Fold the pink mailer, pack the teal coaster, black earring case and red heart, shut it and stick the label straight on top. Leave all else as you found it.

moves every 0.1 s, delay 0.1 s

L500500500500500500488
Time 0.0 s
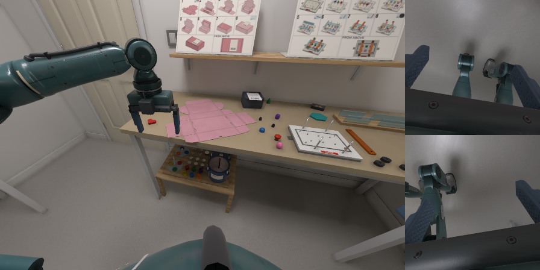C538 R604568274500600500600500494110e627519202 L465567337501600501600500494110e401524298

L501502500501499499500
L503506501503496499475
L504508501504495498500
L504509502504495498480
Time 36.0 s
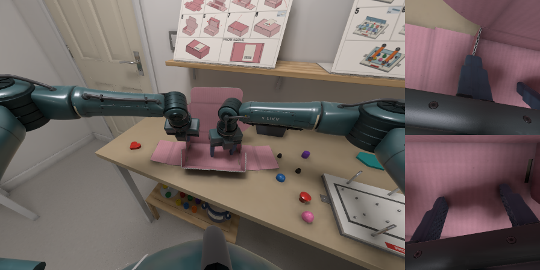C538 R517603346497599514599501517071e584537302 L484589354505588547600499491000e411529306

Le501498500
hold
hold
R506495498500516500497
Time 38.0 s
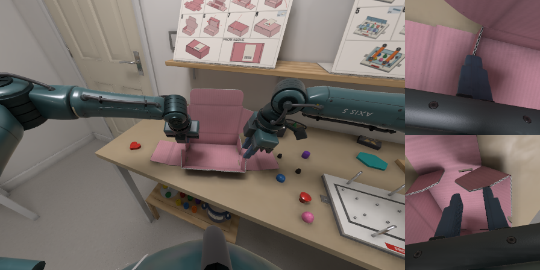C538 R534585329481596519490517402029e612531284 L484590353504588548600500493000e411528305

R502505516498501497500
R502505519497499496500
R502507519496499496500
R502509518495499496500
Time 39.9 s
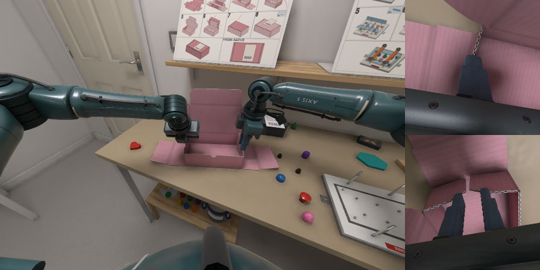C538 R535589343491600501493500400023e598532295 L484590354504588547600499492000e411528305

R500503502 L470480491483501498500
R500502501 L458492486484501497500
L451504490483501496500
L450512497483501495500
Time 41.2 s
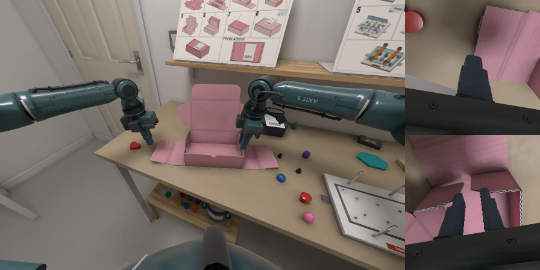C538 R535589343491600501493501400022e598532294 L448591350514599499599486493000e392534293

L501498500
hold
L500500500
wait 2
R501506502 L495514506
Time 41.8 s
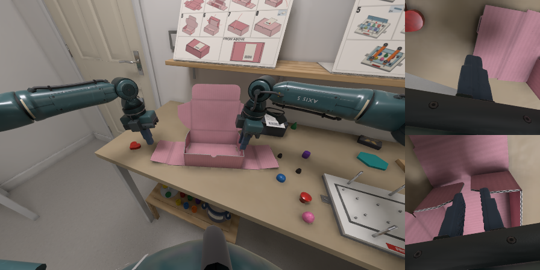C538 R535589343491600501493501400022e598532294 L448591350514599499599486493000e392533293

R501509503500499500500 L490527511500499500500
R500511502 L493530509
R500511500499499500500 L499524505
R501511499 L505514502
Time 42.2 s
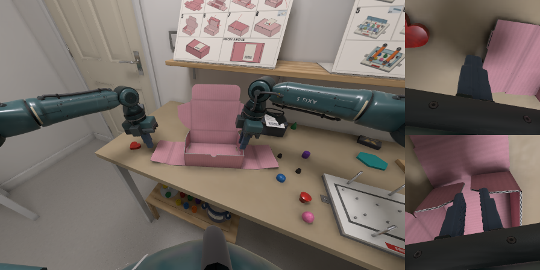C538 R535589344491600502493501400020e598533295 L445599353514599499599486494000e392537294

L508504500
L508495500500500497500
L507489501500500494500
L507485501502499492500
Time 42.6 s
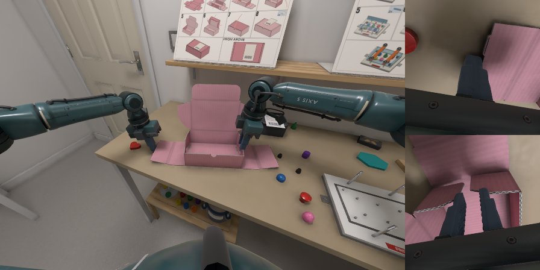C538 R535589344491600502494501400020e598533295 L448601353517599499598483494000e392539295

L509482500505499491512
L510478500507498490500e487493487
L511477500508498490522
L514476500508497491500
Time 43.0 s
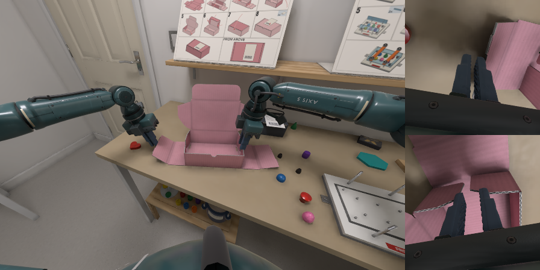C538 R535589344491600501494501400020e598533295 L451594353528596506596472494011e389537291

L518477499508497492516
L522480499508497493500
L523485499507497494514
L526489499508496495500
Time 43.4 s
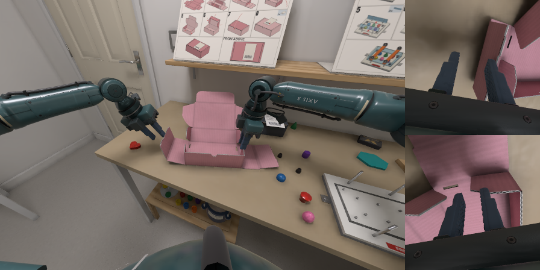C538 R535589344491600501494500400022e598533295 L458583353538590520592462494035e385535287

L530492499508496497510
L533496501508497498500
L533500503508497499504
L532507504507497499500e516497515
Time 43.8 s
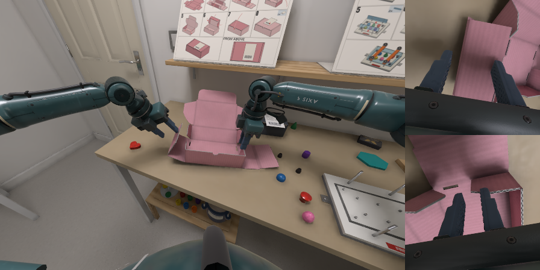C538 R535589344491600501494500400022e598533295 L470579352541585533591458494054e387534289

L530512504506497499500e517497515
L528516504507497501500e519500516
L525519505509496504496e521503517
R501510500 L518518505510496508500e523504517
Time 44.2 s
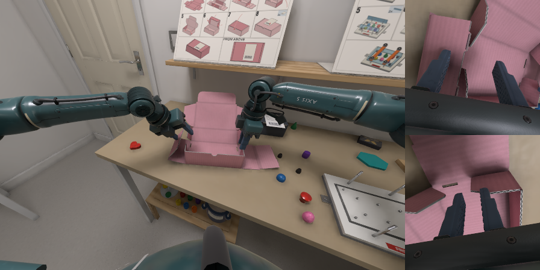C538 R535589344491600501493500400022e598533295 L483584354539581543591459494058e395534296

L510515505511496512492e522501515
L502514504511497515500
L500515502510498516500
L499510501506499510500
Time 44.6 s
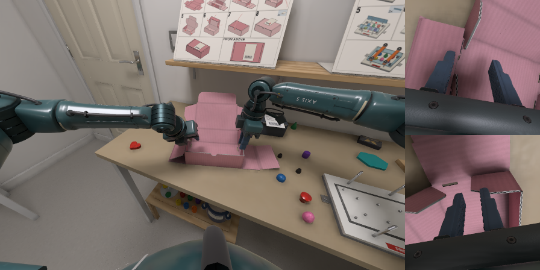C538 R535589344491600501493500400022e598533295 L488590355523578558597476494046e404534303

L499504501
hold
hold
L498509504503501508488
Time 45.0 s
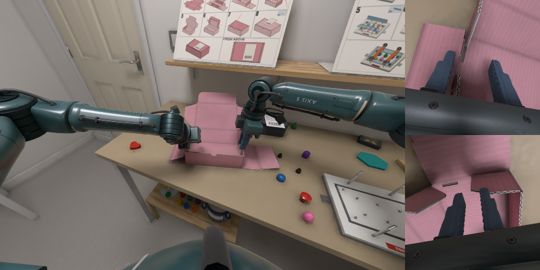C538 R535589344491600501494500400022e598533295 L488593355516576563599485494046e408534305

L497514506506502515474
L496511505504501511500
L495505503501500504476
L495504501
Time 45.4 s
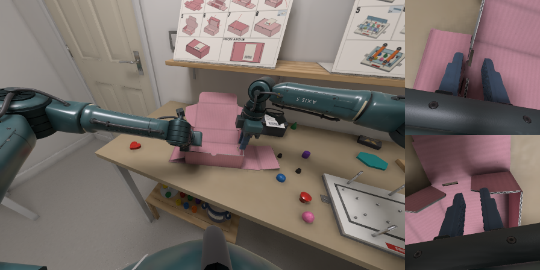C538 R535590344491600501494500400021e598533295 L487595357505573568600500492017e412534307

L496503500498500500489
L497503500
L498503500
hold
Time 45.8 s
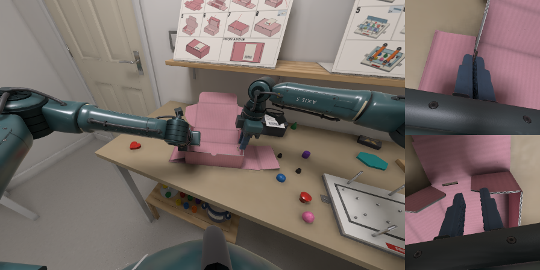C538 R535589344491600501494500400022e598533295 L485595357505573568600500492002e411534306

hold
R501507497502499499500 L499488490495501500495e498488497
R500505495504499499500 L500473483490501501500e495476494
R500504494505500499500 L502464494487501502500
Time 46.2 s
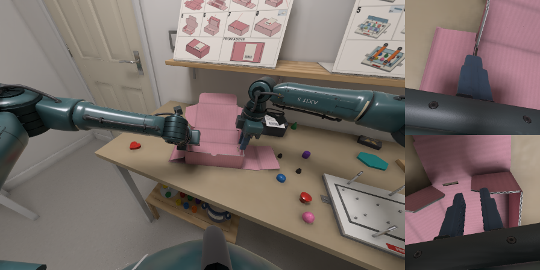C538 R535589343491600503494502400021e598533294 L485591354506576564600500491000e411532305

R500503494504500499500 L502467509484500502500
R500503496502499499500 L503476525484500501500
L504487535486500501500
L505501538487500501500
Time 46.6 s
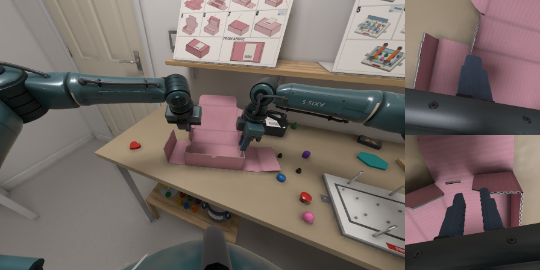C538 R535589342492599508494507400021e600532293 L486579360504589546600500491000e413524305

L504510535489500501500
L502516522e519509508
L500518508499500500500e504506502
L499513498502500500500
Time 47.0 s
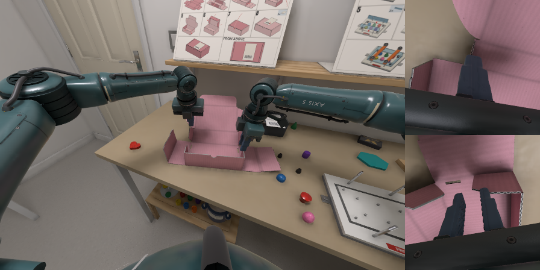C538 R535589342492599508494507400021e600532293 L488583371503594534600500490000e424528310

L498506492503500500500
L498505485503500500500
L498507482503500500500
L497509481503500500500
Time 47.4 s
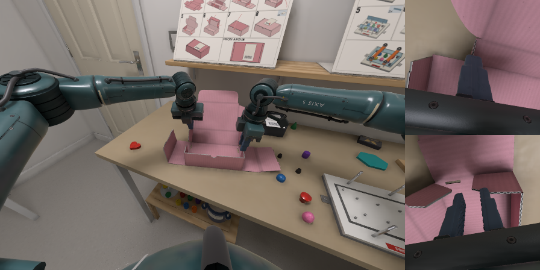C538 R535589342492599508494507400021e600532293 L487584367504592539600500490000e420527308

L497511481504500499500
L497514483504500499500
L497514486503500500500
L498512492
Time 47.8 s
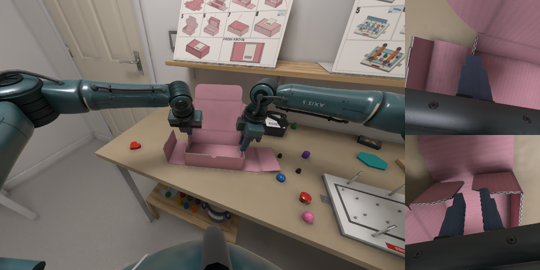C538 R535589342492599508494507400020e600532293 L487586359505589545599500490000e415528307

L499510497500499500500
hold
hold
R500503502506500499500
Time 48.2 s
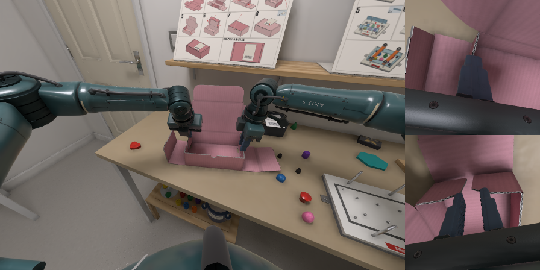C538 R535589342492599508494507400021e600532293 L486587358505589546600500490000e414528307

R500501504510500498511
R501501505507499499500
R501502507502499500520
R501504504497500500500
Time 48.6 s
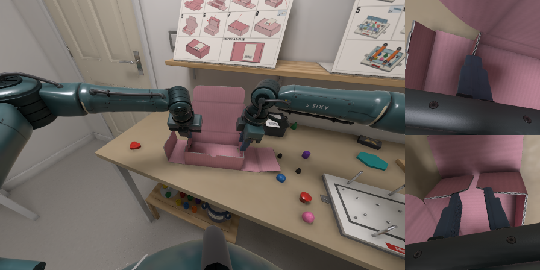C538 R535588343492598518494518402035e602531292 L486588358505589545600500490000e414528307

R500506501494500500500 L499501500499500500510
R500506499495499500500 L495487493494500500507
R499505499497499500500 L489471485489500499514e490484492
R499505497496499500500 L477471484488501498500
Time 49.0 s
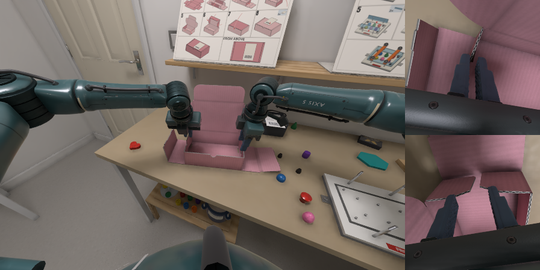C538 R535588344492599512494512401042e600531293 L485584356505592540600499490005e414527306

R499505496494499501505e497499502 L466482488488501496526
R499505496493500501500 L459494493488500495500
R499506496493500500500 L460500497490500494500
L475503500494501496500
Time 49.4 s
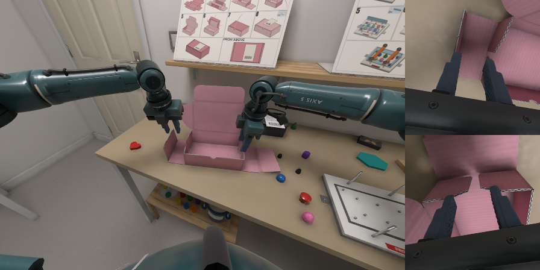C538 R535588343491600504493504400047e599531294 L468578351512597522599490490030e398527297

R500507498 L492501501
hold
hold
hold
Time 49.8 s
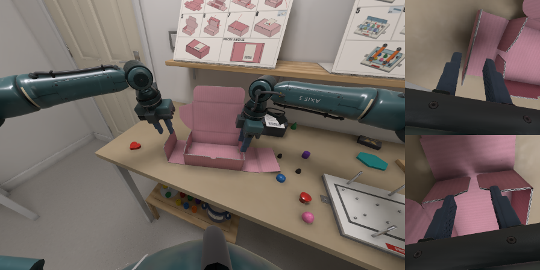C538 R535588343491600503493503400047e598531294 L466578351514597520599488490030e397527296

L501511502500500501497
L501521503499501500494
L502526503
L502523504500501500488
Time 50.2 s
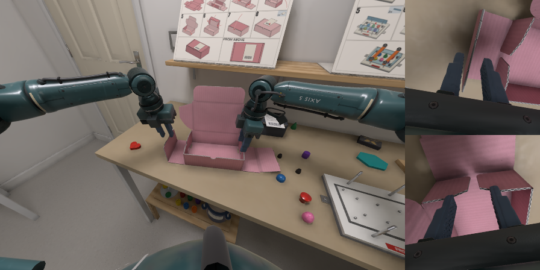C538 R535588343491600503493503400047e598531294 L466583352514597519599488489024e397529297

L502515502
hold
hold
L500500501500500500488
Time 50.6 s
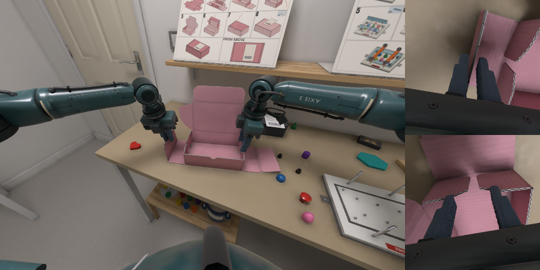C538 R535588343491600503493503400047e598531294 L467589353514597519599488488012e398532298

hold
hold
hold
L501499500
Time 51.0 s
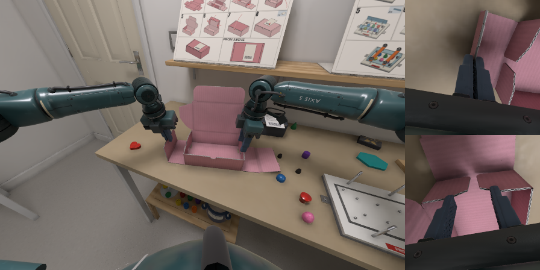C538 R535588343491600503493503400047e598531294 L467588353514597519599488488002e398532298

L503493500500499502500e504491501
L507487499501499505500
L510485499501499506500
L512485499501499506500
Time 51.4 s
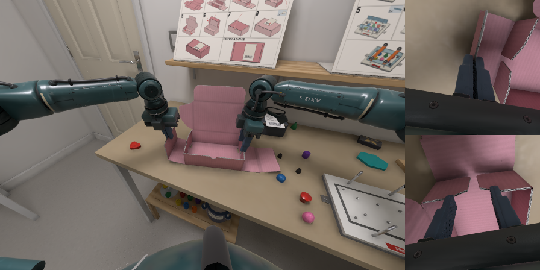C538 R535588343491600503494503400047e598531294 L468584352508598520599494488002e400529299

L514486499501500505500
L516487499501500505500
L519488499501499505500
L520490499501499504500
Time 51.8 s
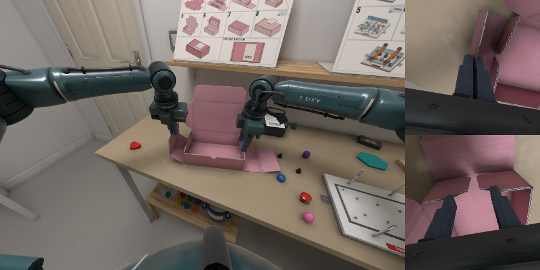C538 R535588343491600503493503400047e599531294 L474578352498598521599505488002e408524302

L520492499501500504500
L521495499501500505500
L522497499501499505500
L521499499501499503514
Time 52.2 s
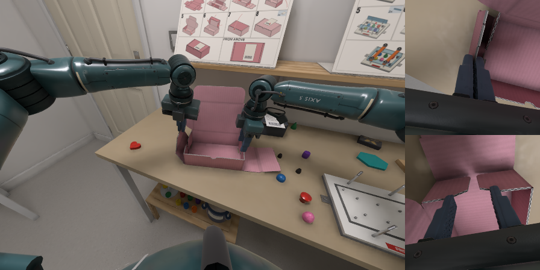C538 R535588343491600503493503400047e598531294 L481575351488597522598515488002e419520306

L511501500500499497500
L500498502500500491516e485501496
L488484503499500482500
L481474503497500476500
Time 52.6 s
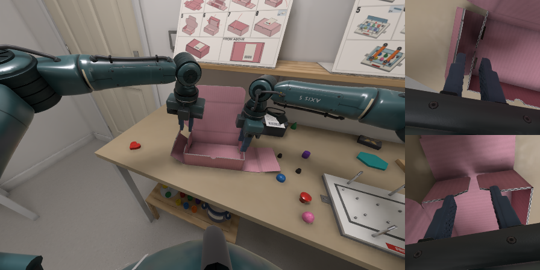C538 R535588343491600503493503400047e598531294 L484573350494597522599509488020e421519307

L470483504496500478500
L462498505497500483500
L459505506497500485500
L459507505497500487500e464517476
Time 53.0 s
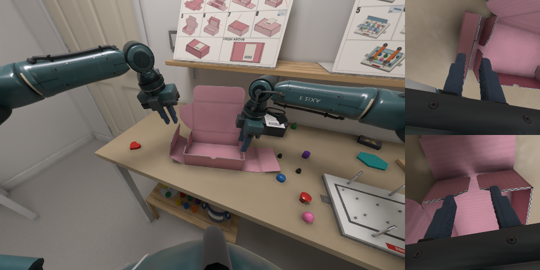C538 R535588343491600503493503400047e598531294 L468567352526595517596475489020e396527296

L461516505498500491500e471515478
L467525505499500494500
L481535503
L494538501
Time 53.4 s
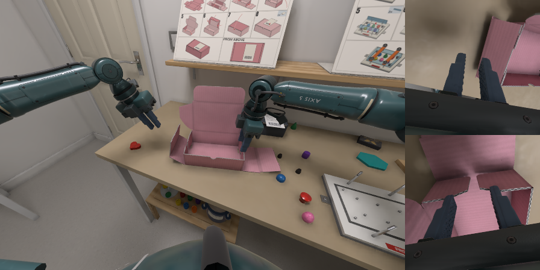C538 R535588343491600503493503400047e599531294 L454575354536592516593465489020e387533289

L501525500
L501509501
hold
L500500500
L501500500499500498513
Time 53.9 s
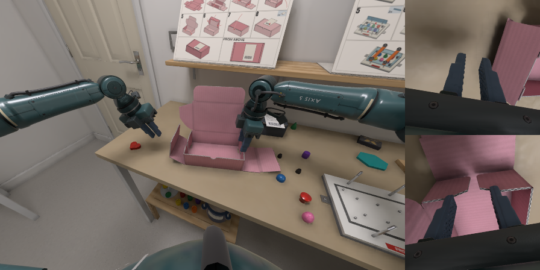C538 R535588343491600503493503400047e598531294 L454584354536592516593466489020e386537288

L509502499498500487500
L518505498497500475523
L521505498497500470500
L521503498497499470511e491521488
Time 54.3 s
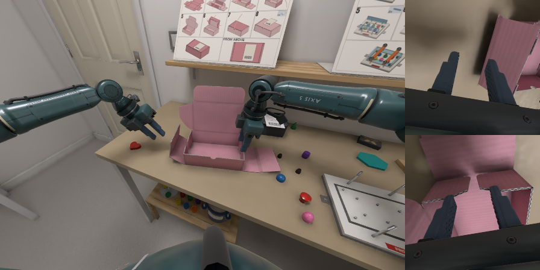C538 R535588343491600503493503400047e598531294 L458585353553584513585448490041e384542286

L526504498498498473500
L530507498499497478500
L528509497501497487500
L521509497503497496500
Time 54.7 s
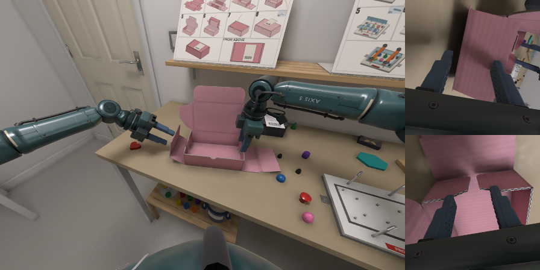C538 R535588343491600503493503400047e598531294 L469587352581557513558419494052e382551283

L517502499503496501500
L516494501504495505500
L518492503506494510500
L517492504507493514500e508472513
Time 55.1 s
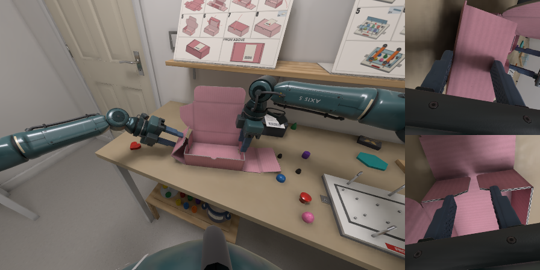C538 R535588343491600503493503400047e598531294 L478587352579557523560420493052e384549285

L519494504508493517500
L519496504509494519500
L519500504510494521500
L517505505511494522500
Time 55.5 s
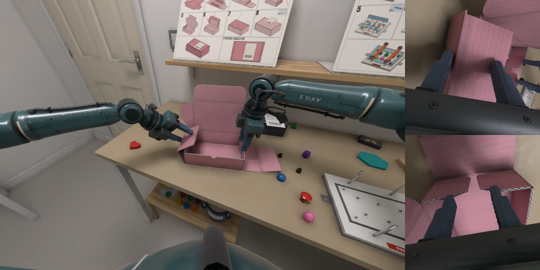C538 R535587343491600503493503400047e598531294 L485584353562570535577437491052e389538291

L513512504512495523500
L507518503513495523494
L502520501512496521500
L499518501511497517500
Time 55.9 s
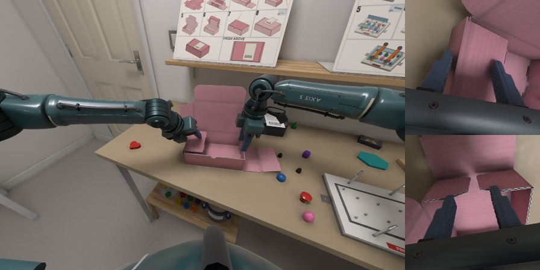C538 R535588343491600503493503400046e598531294 L491588354533578553594468489049e403531301

L499513501506499510500
hold
hold
hold
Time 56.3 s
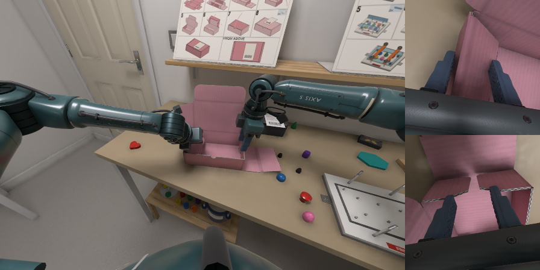C538 R535588343491600504493503400046e598531294 L491592354519576562598485488046e409530305

L497509502503500508488
L496514503507500515474e520497509
L495510503505500512500
L495505502501500504478
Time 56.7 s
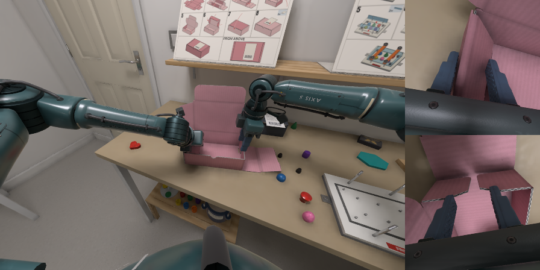C538 R535588343491600504493503400046e598531294 L489595355509574567599499488030e414530307

L496502502
L496502502499500501490
L495502502499499502490
L495501502499499502490
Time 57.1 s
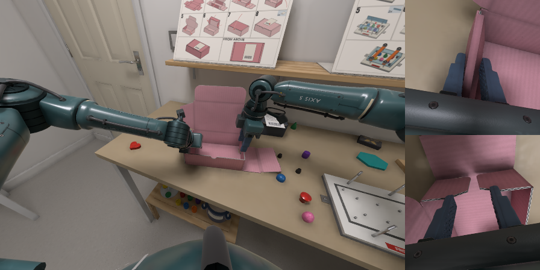C538 R535588343491600503493503400047e598531294 L488595355510574567599498486020e413530306

L495502502499499502490
hold
hold
hold
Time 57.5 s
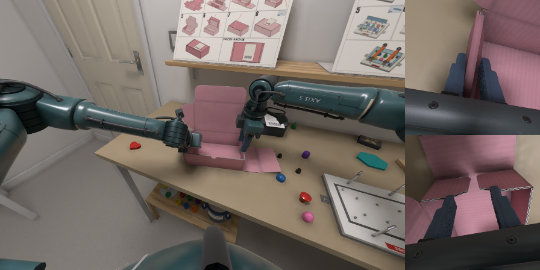C538 R535588343491600503493503400047e598531294 L488595355512573567599497486018e411530306

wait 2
L496501501
hold
L496500501499498503500
hold
L496501502
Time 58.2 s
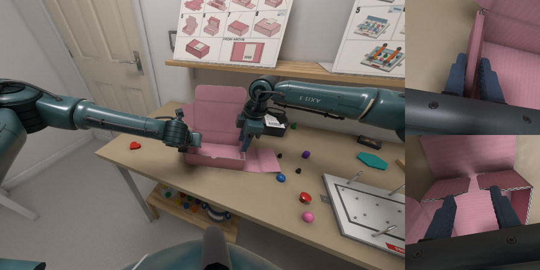C538 R535588343491600503493503400047e598531294 L488595355511573567599498486018e411530306

hold
hold
L497502502499498504504
L498503501499498505510
L499504501500498505508
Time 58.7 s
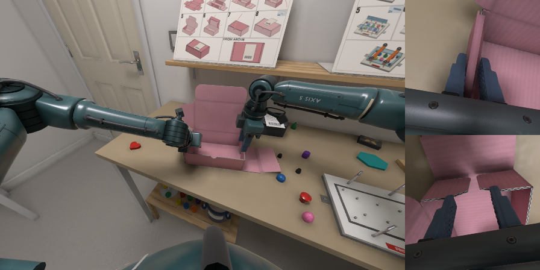C538 R535588343491600503493503400047e598531294 L488595355509574567599499487022e413530306

L502503501500499504500
L500505501500500506500
L499506500501500509496
L498504500
